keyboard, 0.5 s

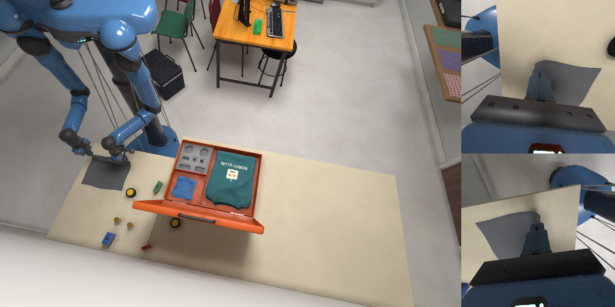R -804 1297 598, 0 100 1, 17 -1 98, 3. L -582 1297 561, 0 100 2, -18 2 -98, 2. Base. Camera 1377, 5 90 43, 100 -5 0

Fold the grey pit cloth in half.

R> a11 r5 s63 i3 l1 z3 L> a10 r5 s60 i3 l1 x2
